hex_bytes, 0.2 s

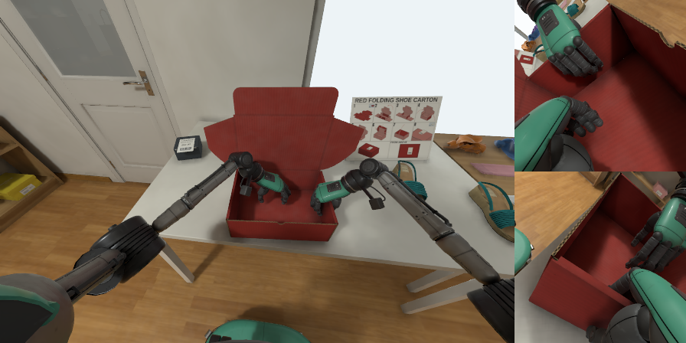R 226 532 350, 5 100 -2, -99 5 11, 8, tips 15 31 125, 21 53 125, 4 54 125, -12 55 121, -28 54 109. L 53 533 400, 2 100 2, -100 2 0, 65, tips 11 -7 124, 20 -87 125, 4 -87 125, -13 -87 121, -28 -89 109. Base. Head 7 39. Camera 1357, -1 69 73, 100 1 0

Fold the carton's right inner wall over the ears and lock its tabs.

7FE7E1643800800800E588007F48017FA82280380081B8018008167FF80181C8028068AF6108127FA6914F18197FF80281180D7FB8008008008008008007FD7F47FF800800800800800
